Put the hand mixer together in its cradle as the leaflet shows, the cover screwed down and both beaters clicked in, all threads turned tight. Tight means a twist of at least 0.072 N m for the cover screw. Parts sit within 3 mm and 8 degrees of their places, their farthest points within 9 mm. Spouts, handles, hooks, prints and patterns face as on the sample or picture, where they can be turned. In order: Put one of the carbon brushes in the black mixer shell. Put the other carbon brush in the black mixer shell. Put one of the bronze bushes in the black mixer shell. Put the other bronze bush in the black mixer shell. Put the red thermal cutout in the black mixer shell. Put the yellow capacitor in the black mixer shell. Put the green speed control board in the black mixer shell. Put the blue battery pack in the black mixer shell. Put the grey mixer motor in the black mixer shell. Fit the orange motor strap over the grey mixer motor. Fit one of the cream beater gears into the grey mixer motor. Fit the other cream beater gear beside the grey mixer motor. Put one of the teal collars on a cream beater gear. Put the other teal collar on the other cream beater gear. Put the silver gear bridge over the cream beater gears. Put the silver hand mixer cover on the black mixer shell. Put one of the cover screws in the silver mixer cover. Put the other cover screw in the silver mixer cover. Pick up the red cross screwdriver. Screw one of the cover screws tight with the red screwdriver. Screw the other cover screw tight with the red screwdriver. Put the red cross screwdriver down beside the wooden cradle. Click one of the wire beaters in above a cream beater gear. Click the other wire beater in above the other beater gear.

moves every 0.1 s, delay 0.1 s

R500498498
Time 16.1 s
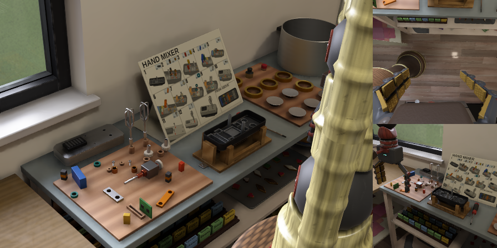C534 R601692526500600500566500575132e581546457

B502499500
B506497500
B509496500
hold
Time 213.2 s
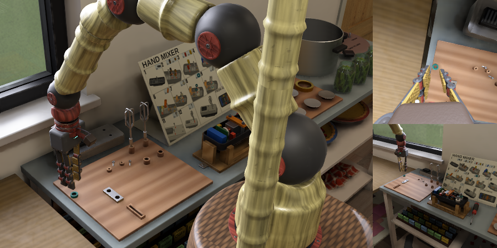C534 R429744536500600501551499586027e481593492

hold
R502498500
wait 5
R503498501
hold
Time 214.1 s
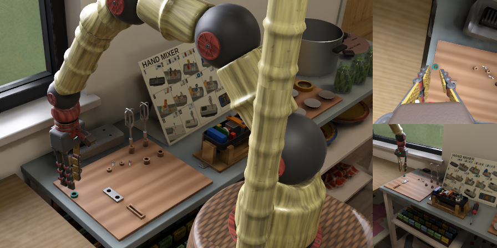C534 R429744536500600501551499586027e481593493

R502498501
hold
hold
hold
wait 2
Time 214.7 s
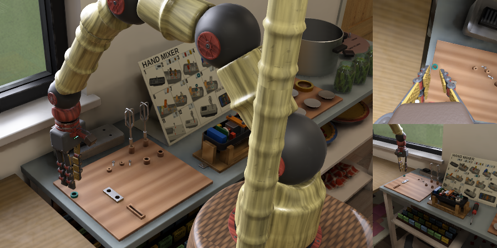C534 R429744536500600501551499586027e481593493

R502507500500500500511
R501515501
R501522501
R500523501
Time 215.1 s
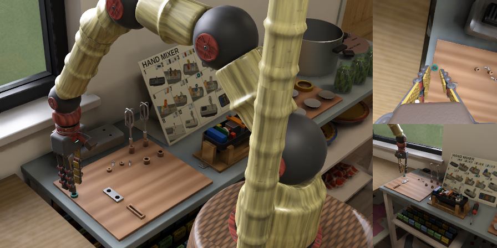C534 R429750536500600500551499586029e479598494

R501520500
R502513500
R502505500
hold
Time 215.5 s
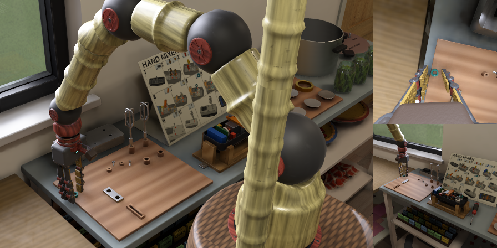C534 R429757537500600501551499586038e478603495

R502499499499499500500
hold
R501499500
R501499500500500500476
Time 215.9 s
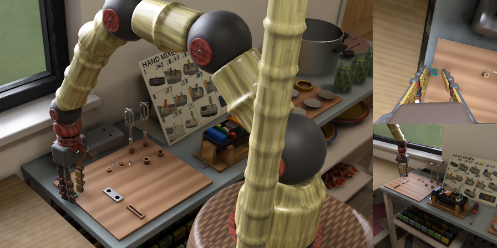C534 R429757536501600500551500586038e478603496

hold
hold
hold
hold
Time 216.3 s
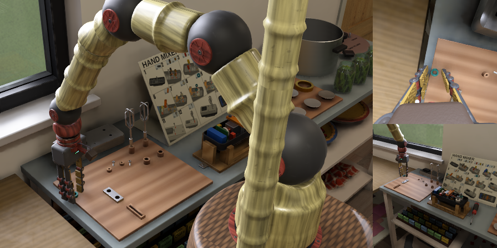C534 R429757537501600500551500586036e478603496

hold
hold
hold
hold
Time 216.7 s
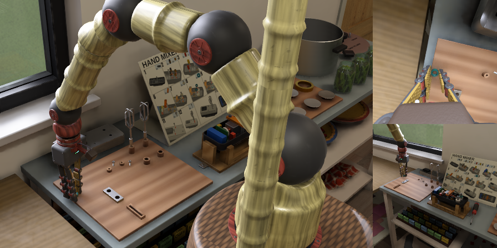C534 R429757537501600500551500586020e478603496

R501498500500500501492
hold
hold
hold
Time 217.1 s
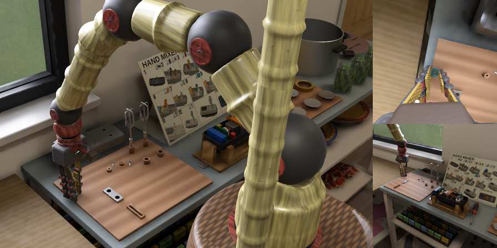C534 R429757537500600500551500586020e478603496

hold
hold
hold
R504491501
R508485503
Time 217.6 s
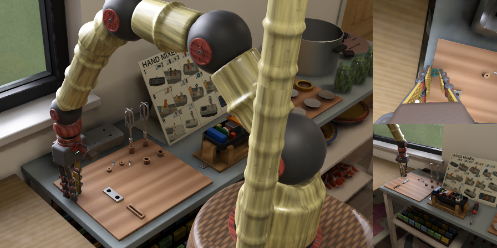C534 R429757537500600500551500586020e478602496

R519482509
R531483515
R540483521
R544482524
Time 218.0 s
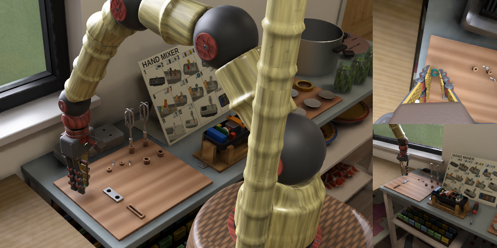C534 R438750542499600500551500586020e486595499

R546482524
R546482523
R545482523500501499500
R545482523
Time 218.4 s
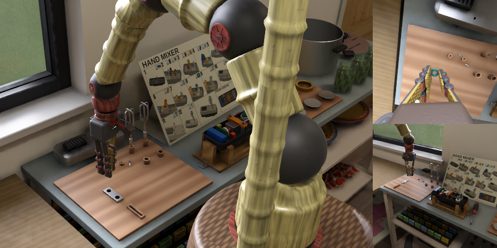C534 R458743552499600500551501586020e499588504

R545482523
R545483524
R546483524
R546484523
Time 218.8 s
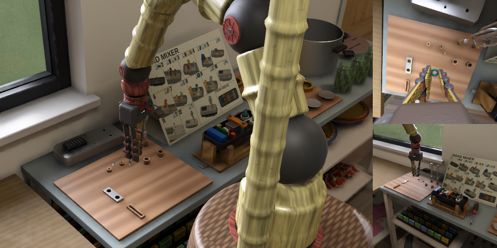C534 R477736563499600500551501586020e511582509

R546485523
R545486523
R545487523
R546488523
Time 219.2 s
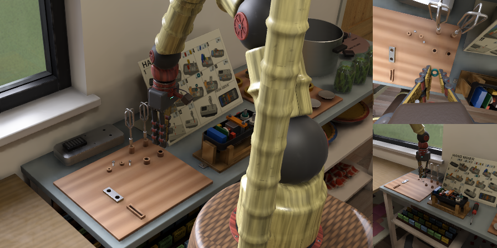C534 R496730574499600499551501586020e523580513

R546489524
R546489524
R546490523
R546491523
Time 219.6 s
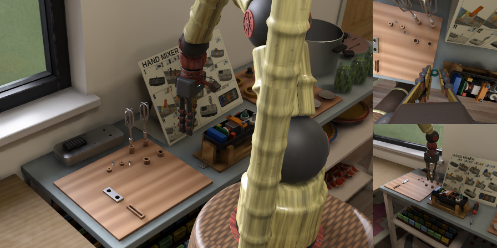C534 R516726586499600499551501586020e535580517

R546493523
R547493524
R547494523
R546493523
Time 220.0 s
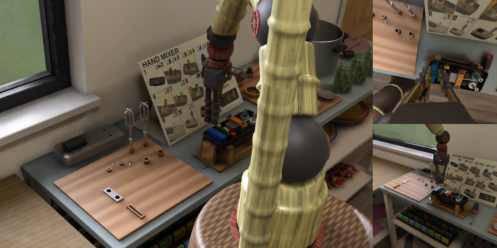C534 R536724597499600499551501586020e546583521

R546493523
R546494523
R544494522
R539495520
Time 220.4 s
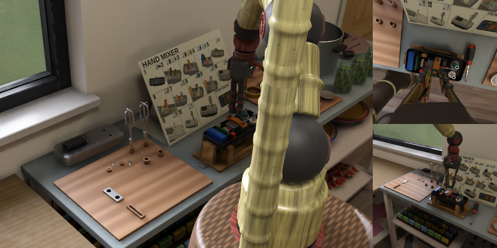C534 R556722608499600499551501586020e557588526

R529501514
R519507508
R509511503
R503511501
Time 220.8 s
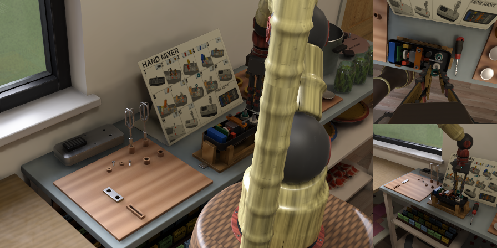C534 R568724614500600499551501586020e561594529

R500507499
R500501498
hold
hold
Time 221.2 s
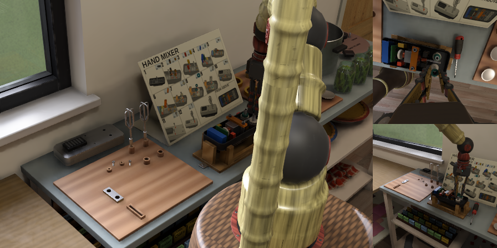C534 R568727615500600500551500586020e561595529

hold
hold
R499498498
R498498497
hold
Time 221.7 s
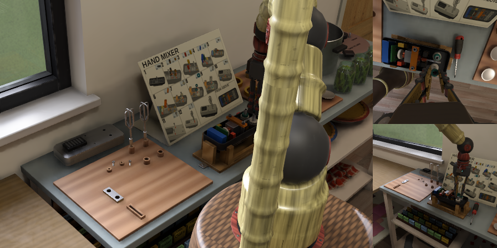C534 R568727614500600500551500586020e561595529

hold
hold
hold
hold
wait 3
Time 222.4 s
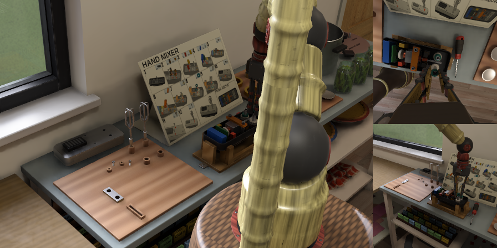C534 R567727614500600500551500586020e561595529

hold
R500499499
R500501500
R500503500
R500504499
R500504499
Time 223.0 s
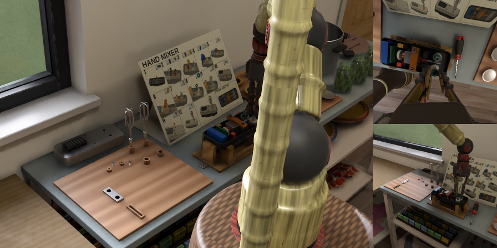C534 R567729615500600500551500586020e561597530

R500504499
R500504498
R500504498
R500503498
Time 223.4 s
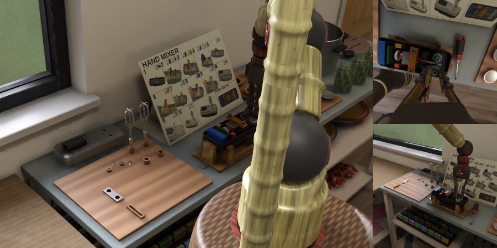C534 R567732615500600500551500586020e561598531

R500503498
R500504498
R500504498
R500504499
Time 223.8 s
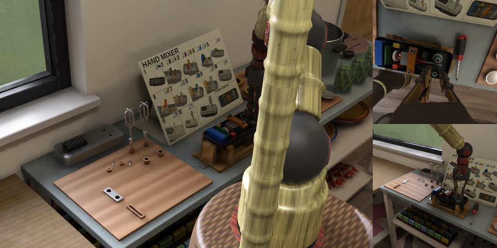C534 R567734615500600500551500586020e561600531

R500503499
R500503499
hold
hold
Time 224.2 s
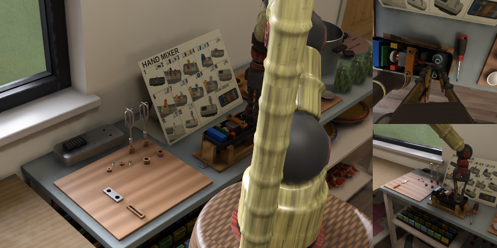C534 R567736615500600500551500586020e561601532

R500499498500500500510
R500498498500500500507
hold
hold
hold
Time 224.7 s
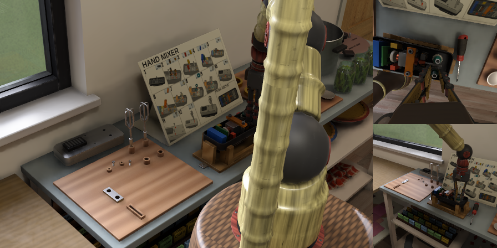C534 R567736615500600500551500586026e561601532

hold
hold
hold
R500490498
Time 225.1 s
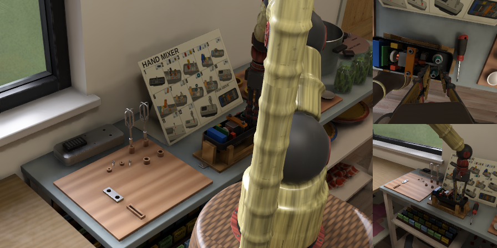C534 R567736615500600500551500586027e561601532

R498482497
R492473494
R484471488500501500500
R472478480500502500500
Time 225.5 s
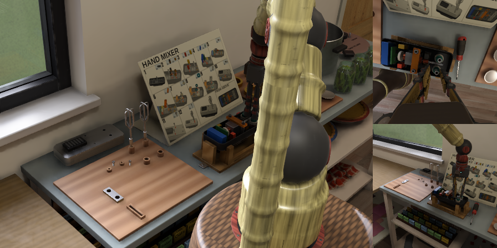C534 R564727613500600500552500585027e559593528

R462490473500503500500
R457499470500503500500
R457500471500502500500
R457501470499502500500
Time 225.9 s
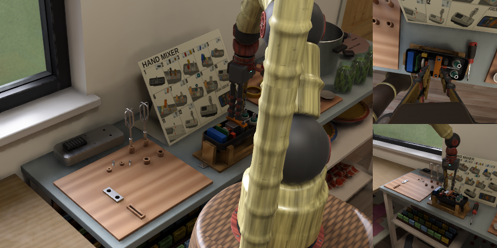C534 R547725601501600501555499583027e550584522

R458501469499503501500
R458501469500503501500
R457501470500502501500
R457502470499502500500
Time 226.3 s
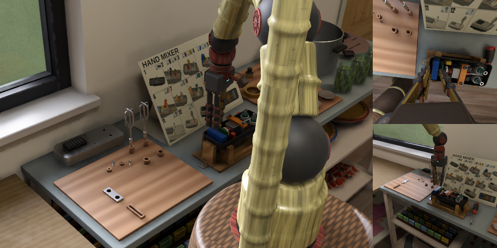C534 R531726589500600501558499581027e542580518

R457503470499503500500
R457503470500503501500
R458504470500503501500
R458505470
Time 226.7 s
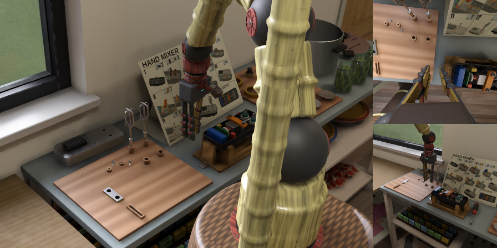C534 R510729575501600501562499578027e529577511

R458505470500502501500
R458505470500503501500
R458506470500503500500
R457507470500503500500
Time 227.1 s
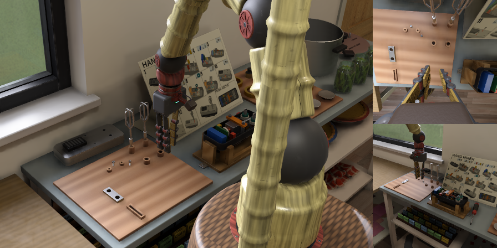C534 R494731563501600501565499576027e521576508

R457507470499502501500
R458507470499502501500
R459507471500503501500
R459507471500503501500
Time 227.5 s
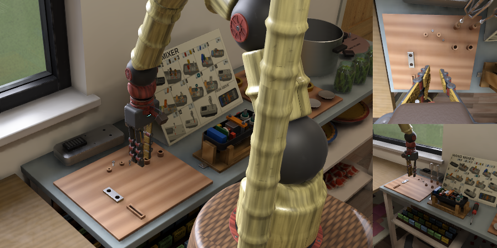C534 R474736549501600501568499573027e506578501

R460508472500502501500
R466509476500502501500
R474511482
R486512490
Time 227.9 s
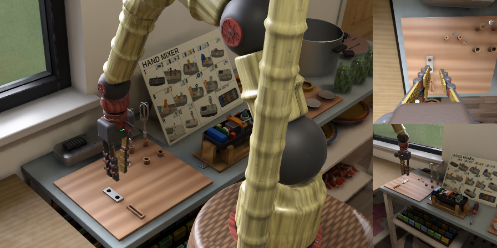C534 R459740539501600501570499571027e496582496

R495512496
R500507500
hold
hold
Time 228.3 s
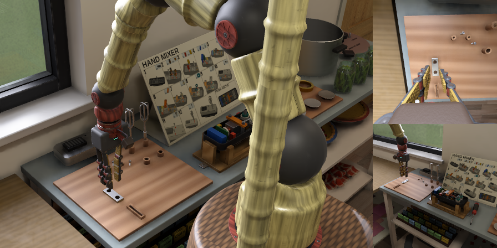C534 R457744538500600501570499571027e494585497

hold
hold
hold
R502499500
hold
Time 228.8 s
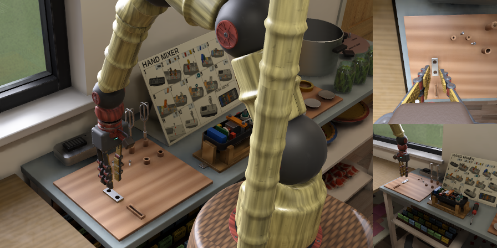C534 R457744538500600501570500571027e495585497

hold
R501498500
hold
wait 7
R501506499500501500513
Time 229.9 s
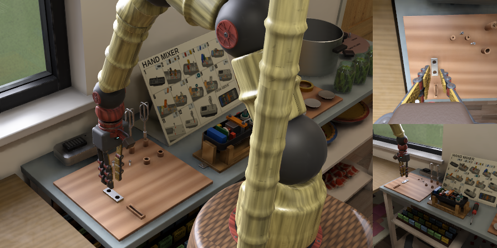C534 R458744538500600501570500571027e495585497

R501515499
R500522499
R500523500
R501519500
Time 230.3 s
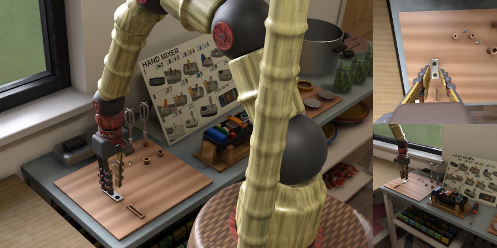C534 R457753538500600500571500571031e492592499

R501513499
R501506499
hold
hold
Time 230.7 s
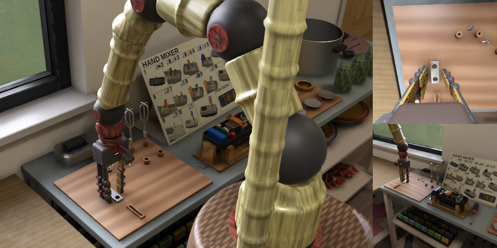C534 R457757538500600500571500571040e491595500

R501498500499500500476
hold
hold
R501499499
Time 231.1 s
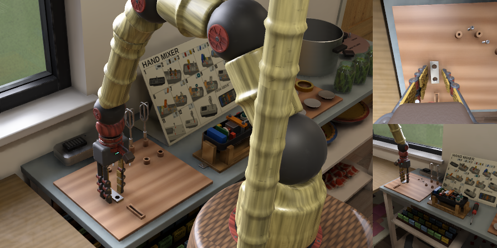C534 R457757538500600499571500571040e492595501

hold
hold
hold
hold
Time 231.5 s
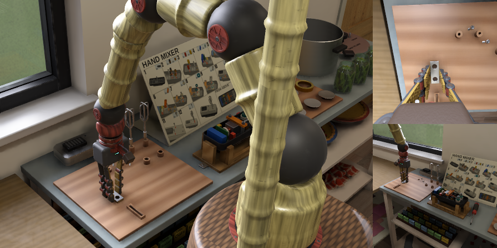C534 R457757538500600500571500571023e491595501

hold
hold
R501498499501500500490
hold
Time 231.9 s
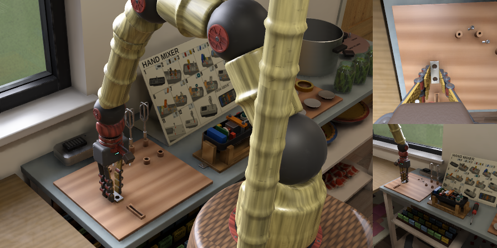C534 R457757538500600500571500571023e491595500

hold
hold
hold
hold
R502491502
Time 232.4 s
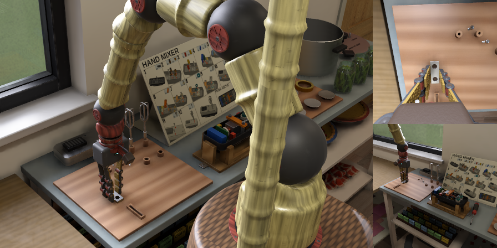C534 R457757538500600500571499571023e491595500

R506484504
R516481511
R528483518499501500500
R536481525
